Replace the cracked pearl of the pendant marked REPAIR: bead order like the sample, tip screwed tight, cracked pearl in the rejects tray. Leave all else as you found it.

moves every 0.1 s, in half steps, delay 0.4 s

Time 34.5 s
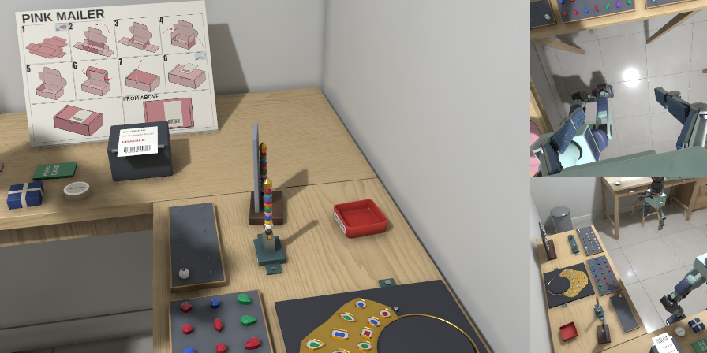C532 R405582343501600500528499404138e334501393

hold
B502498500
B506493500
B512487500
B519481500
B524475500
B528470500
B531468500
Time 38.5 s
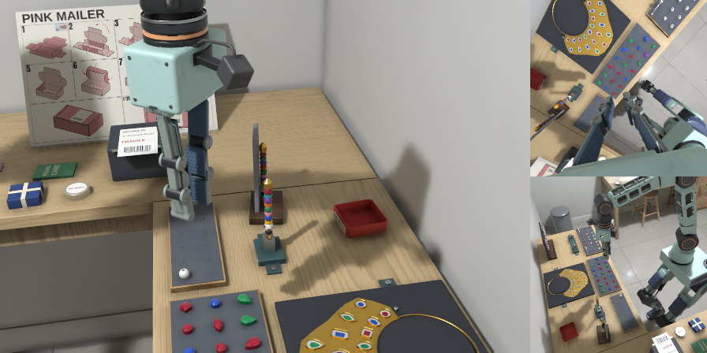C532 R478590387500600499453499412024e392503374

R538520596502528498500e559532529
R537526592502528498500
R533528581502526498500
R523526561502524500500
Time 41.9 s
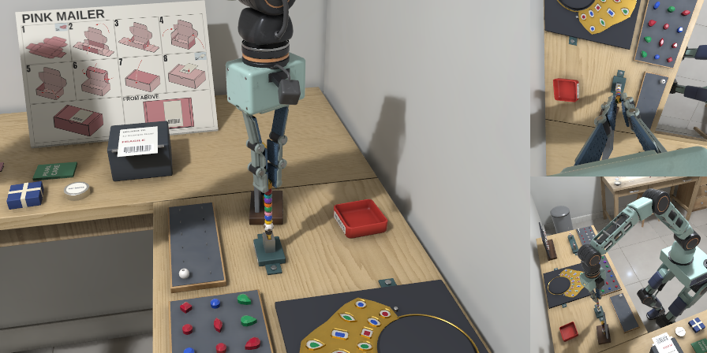C532 R499613431500600500422500437012e424521390

R500500500502396500500
R500500500500394500500
R500500500500394500500
R500500500500394502500e517514474
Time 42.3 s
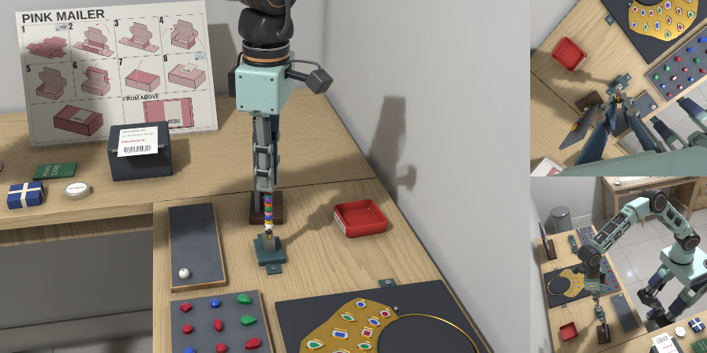C532 R499613431500600500482500402012e426523386

R500500500500394502500
R500500500502396502500
R500500500502398502500
R500500500500396502500
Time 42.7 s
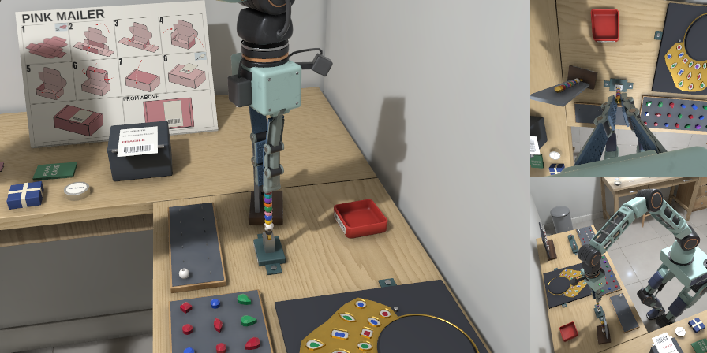C532 R499612431500600500558499418012e428524381

R498500502500394502500e516518478
R498500500500394502500
R500500500500396502500
R500500500500396500500
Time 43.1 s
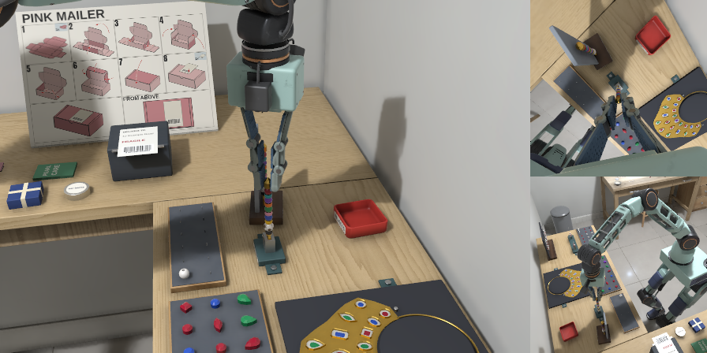C532 R499612430500600500599500484012e431527376

R500500500502396500500e514520479
R500500500502394502500
R500500500500394502500
R500500500500394500500e515522483
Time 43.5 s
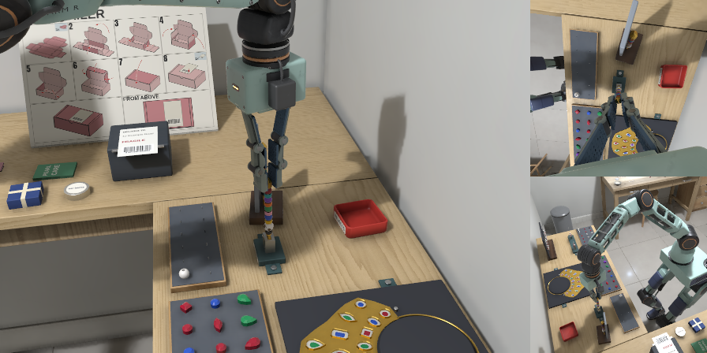C532 R499612431500600500580500560012e435531372

R498500500500396500500
R500500500500408502500
R500500500500430502500
R500500500500456500500
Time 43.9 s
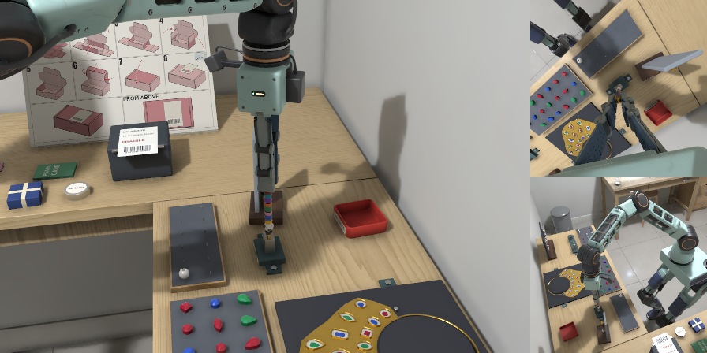C532 R499612430500600500523500597012e438535368

R500500500500480500500
hold
hold
hold
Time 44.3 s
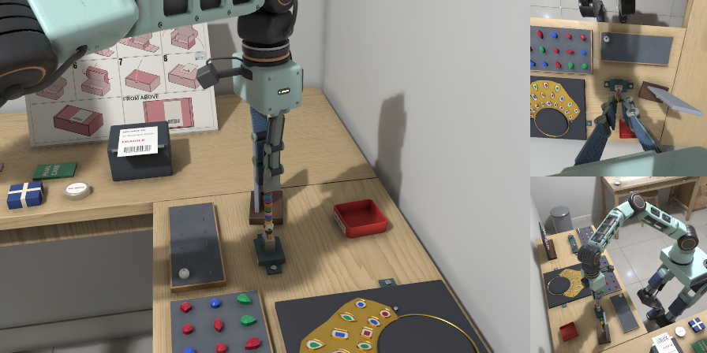C532 R499612430500600500448500585012e440539365

R498500500500522500518e500500498
R500500500500548500500
R500500500500574500500
R500500500500594498500
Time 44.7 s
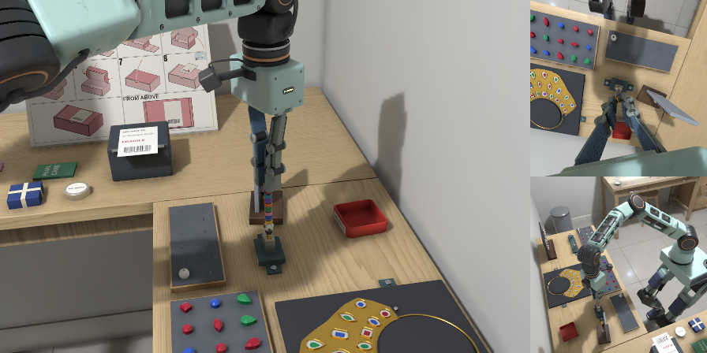C532 R499612430500600500440500580012e441540365

R500498500500600498500
R500498500500602500500e488482513
R500500500500602500500
R500502500500604500500
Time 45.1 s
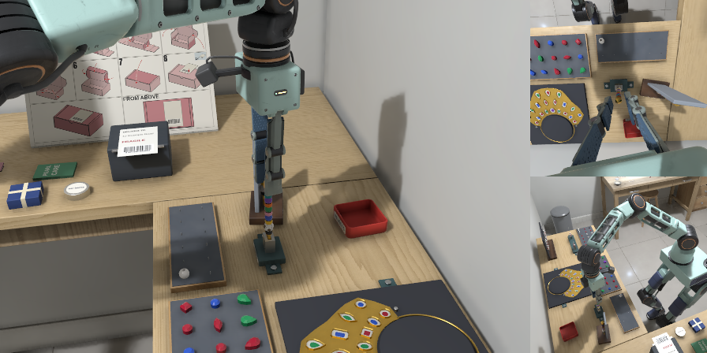C532 R499613430500600500462500593028e440538366

R500500500500602498500
R500500498498606500500e487484517
R500500500500602500500
R500500500500604500500
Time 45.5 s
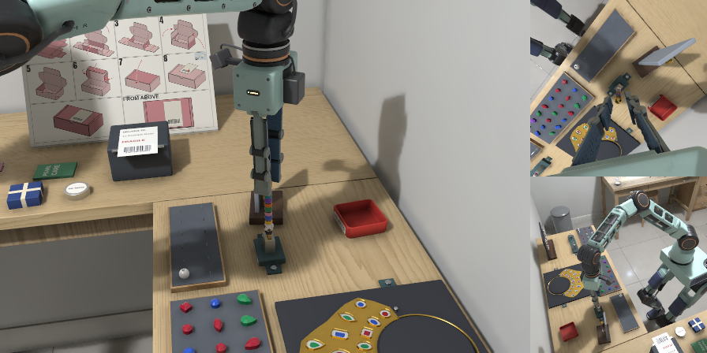C532 R499612430500600500546500589030e437533369

R498498500500604500500
R500500500498604498500
R500500500498602500500e489490518
R500500500500602500500
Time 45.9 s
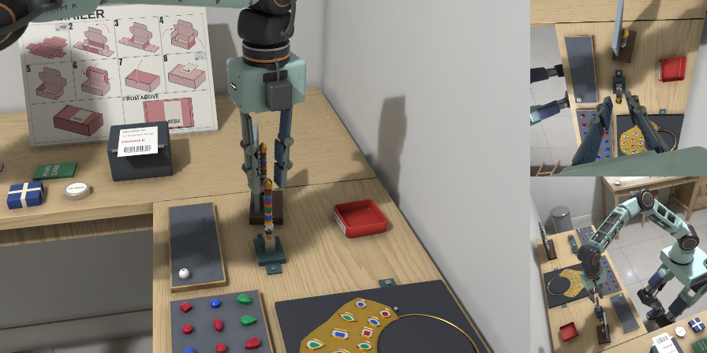C532 R499613430500600500595500531030e434529373

R502500498500604498500
R500500500500602498500
R500500500500604500500
R500500500500602500500e493496516
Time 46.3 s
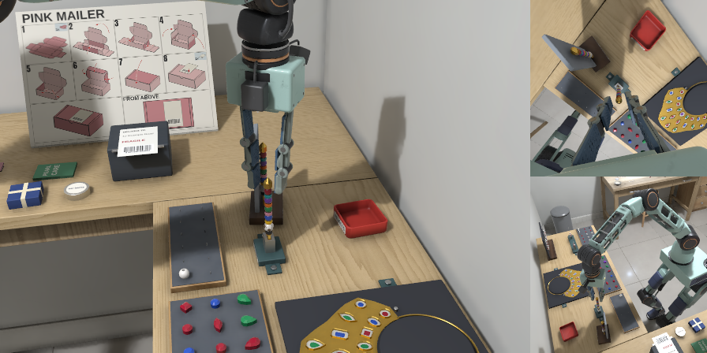C532 R499612431500600500589500455030e431526378

R500500500498602500500
R500500500498604500500
R500498500500602498500
R500500500500602498500
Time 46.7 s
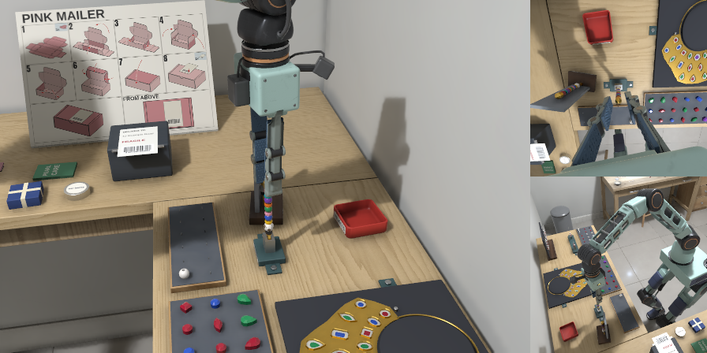C532 R499612430500600500530500405030e427523383

R498500500500602500500
R500500500500602500500
R500500500500602498500e493496514
R500500500498604498500
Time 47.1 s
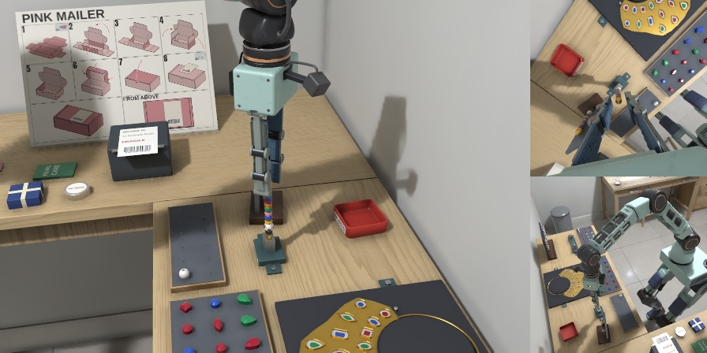C532 R499612431500600500454500411030e425522387

R500500498498602500500
R500500500500604500500
R500500500500604500500
R500500500500598500500
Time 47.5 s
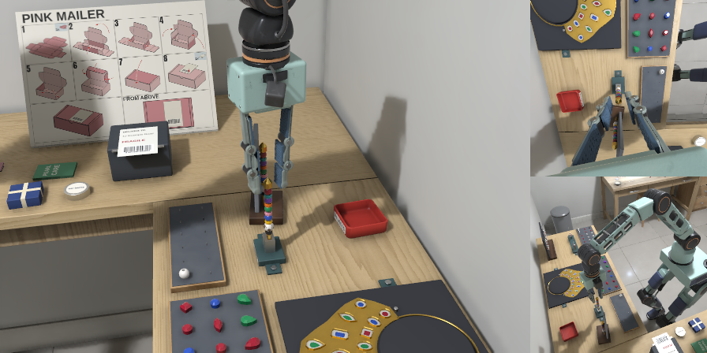C532 R499612431500600500405500470030e423521391

R500500500498580498500
R500500498498558498500
R500500500500532500500
hold
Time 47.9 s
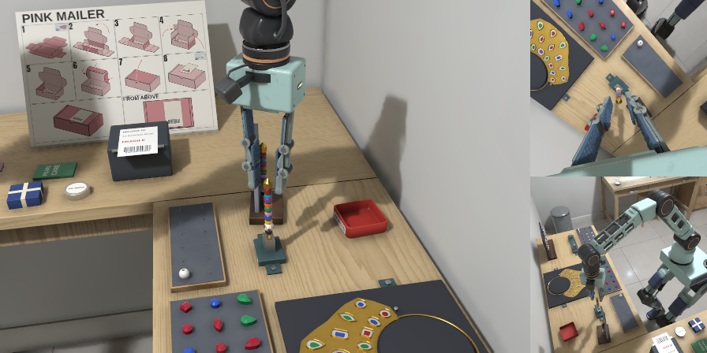C532 R499612430500600500411500546030e421520396

hold
hold
R500500500500498500470
hold
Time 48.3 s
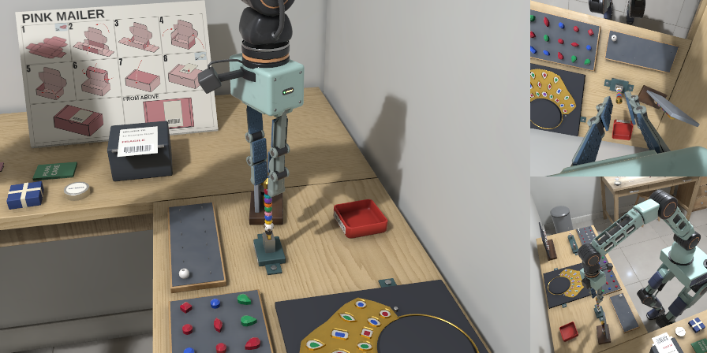C532 R499612430500600500441500581030e420520398

R500500500500500500500
hold
hold
hold
